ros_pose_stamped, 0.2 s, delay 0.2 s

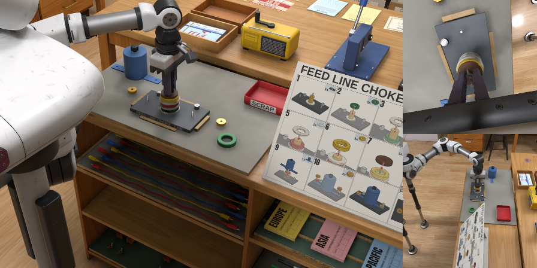R 739 98 99, 1 0 -100, -99 -10 -1, 14. Base. Camera -223 -704 929, 64 46 -62, 59 -80 2
pose: {position: {x: 0.7388, y: 0.0977, z: 0.0991}, orientation: {x: -0.742, y: 0.671, z: -0.005, w: 0.003}}
gripper: {position: 0.0138}
base: {forward: 0.0000, left: 0.0000, turn_left: 0.000}

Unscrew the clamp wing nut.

pose: {position: {x: 0.7379, y: 0.0979, z: 0.1001}, orientation: {x: -0.810, y: 0.586, z: -0.005, w: 0.003}}
gripper: {position: 0.0000}
base: {forward: -0.0002, left: -0.0001, turn_left: 0.000}
